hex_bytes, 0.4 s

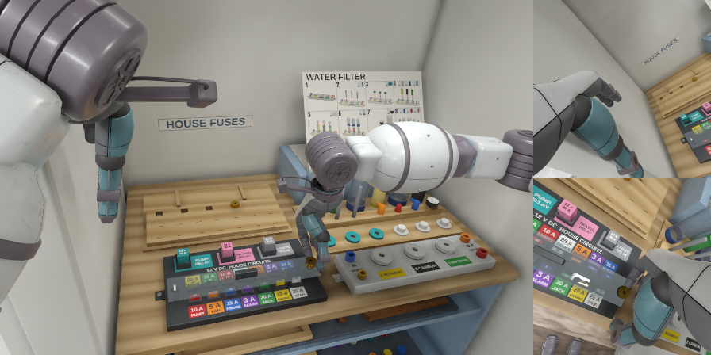R 147 563 585, 18 86 -48, -12 50 86, 41, tips 22 17 145, 22 103 146, 9 54 93. L -191 241 401, -19 96 18, 34 24 -91, 119, tips 22 14 152, 30 -130 154, 6 -130 154. Base. Camera 650, 4 52 85, 100 -7 0

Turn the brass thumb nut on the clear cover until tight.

7627008AC800800800AD88008008007FD7DD7FA800800800800800800800800800000800800800800800800800800800800800800
